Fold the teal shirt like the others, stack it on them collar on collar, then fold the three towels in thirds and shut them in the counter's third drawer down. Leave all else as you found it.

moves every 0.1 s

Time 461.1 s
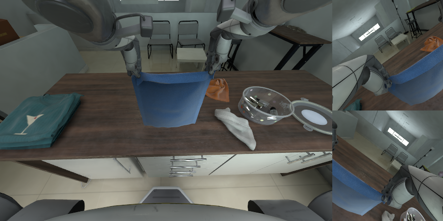C549 R535544334496599510494489599000t516536634i524550634m508552635r489551631e619479274 L477549332503599511500511401000t519451630i519434635m506439634r489441631e398467277 E500549

R500500482t505539480 L499507482t503473485
R500501484499500500500t505539480 L500505484499500500500t503473485
R500502487t505539480 L500502487t503473485
R500503488498500500500t505539480 L500502488498500500500t503473485
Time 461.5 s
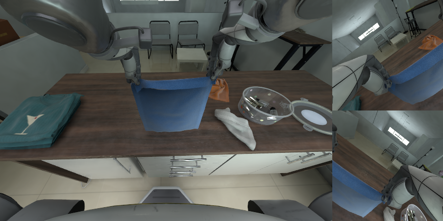C549 R535545328496599509494490599000t516536634i524550634m508552635r489551631e620479272 L477551326503599510500510400000t519451630i519434635m506439634r489441631e398466277 E500549

R500503488t505539480 L500503488t503473485
R500502488t505539480 L500503487t503473485
R500503491499500499500t505539480 L500503491t503473485
R500505497t505539480 L500504497t503473485
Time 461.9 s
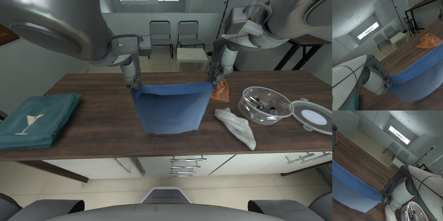C549 R535547324497600508494492600000t516536634i524550634m508552635r489551631e620479272 L477553322503600509499509400000t519451630i519434635m506439634r489441631e399466277 E500549

R499506503t505539480 L499506503499500500500t503473485
R499507506t505539480 L499507506t503473485e505500505
R499507508t505539480 L499507509t503473485e505500506
R500506511t505539480 L500506512t503473485e504503510
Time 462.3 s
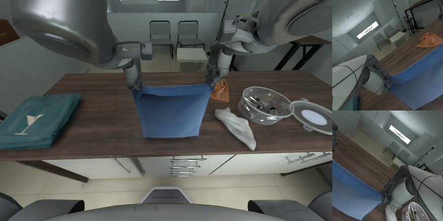C549 R535550326497600507494493600000t516536634i524550634m508552635r489551631e619479274 L477556325503600508499508400000t519451630i519434635m506439634r489441631e400466278 E500549

R499506515t505539480e497501509 L499507514t503473485
R499507517t505539480e496501510 L499507516t503473485
R499507517t505539480e495501510 L499507517t503473485
R499507516t505539480 L499507517t503473485
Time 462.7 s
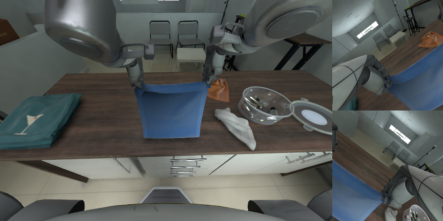C549 R535553335497600507494493600000t516536634i524550634m508552635r489551631e617479278 L477559333503600507499507400000t519451630i519434635m506439634r489441631e401468283 E500549

R499509517t505539480 L499510517t503473485
R499514519t505539480 L499514519t503473485
R499518522t505539480 L499517522t503473485
R499519523t505539480 L499519523t503473485
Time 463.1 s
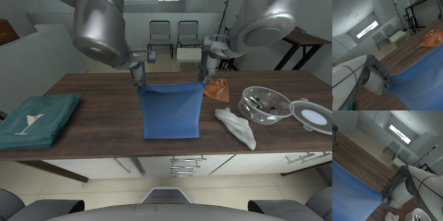C549 R534558342497600507494493600000t516536634i524550634m508552635r489551631e615481284 L477565340503600507499507400000t519451630i519434635m506439634r489441631e403472290 E500549

R499519522t505539480e492506518 L499519523t503473485e510509519
R499518521t505539480e491506518 L499518522t503473485
R499519521t505539480e491507519 L499519521t503473485
R499521522t505539480e491510521 L499521521t503473485
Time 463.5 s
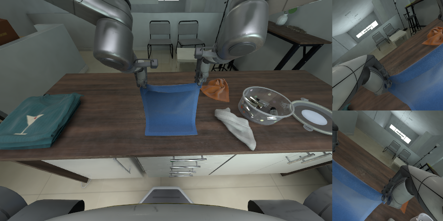C549 R534567352497600507494493600000t516536634i524550634m508552635r489551631e611484292 L477573350503600507499507400000t519451630i519434635m506439634r489441631e407476298 E500549

R499524522t505539480e491511521 L498524522t503473485
R499524522t505539480e491512521 L498524523t503473485
R499523522t505539480e491513521 L499524522t503473485
R499523522t505539480e491514521 L499523521t503473485
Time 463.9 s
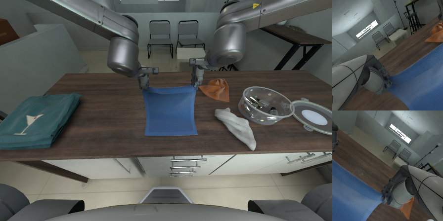C549 R534579363497600507494493600000t516536634i524550634m508552635r489551631e607489300 L476585361503600507499507400000t519451630i519434635m506439634r489441631e410482306 E500549

R499524521t505539480e490515521 L499523521t503473485
R499524522t505539480e489516521 L499523522t503473485
R499523522t505539480e490516519 L499523523t503473485
R499523522t505539480e491517519 L498524522t503473485
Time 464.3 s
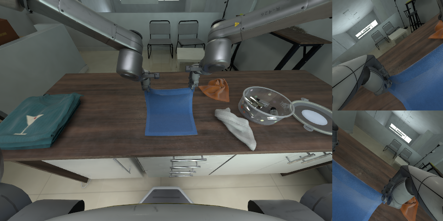C549 R534589373497600507494493600000t516536634i524550634m508552635r489551631e603494308 L476595371503600507499507400000t519451630i519434635m506439634r489441631e413489314 E500549

R499523522t505539480e490518519 L499523522t503473485
R499523522t505539480e490518518 L499522522t503473485
R499523522t505539480e490519517 L499522522t503473485
R499522521t505539480e490520517 L499522522t503473485
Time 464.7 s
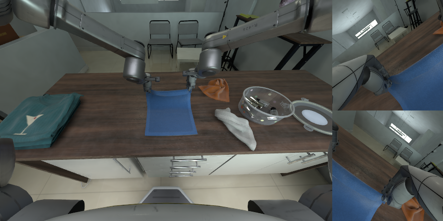C549 R533599383497600507494493600000t516536634i524550634m508552635r489551631e599502315 L476605381503600507499507400000t519451630i519434635m506439634r489441631e416498320 E500549

R500517516t505539480e492516513 L499517517t503473485
R500508508t505539480 L500508507t503473485
Rt505539480 Lt503473485
Rt505539480 L500498497t503473485
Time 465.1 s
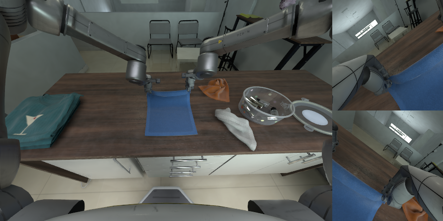C549 R533603386497600507494493600000t516536634i524550634m508552635r489551631e597505318 L476609384503600508499508400000t519451630i519434635m506439634r489441631e418502323 E500549

Rt505539480 Lt503473485
Rt505539480 Lt503473485
Rt505539480 Lt503473485
R499500500t505539480 L499500501t503473485
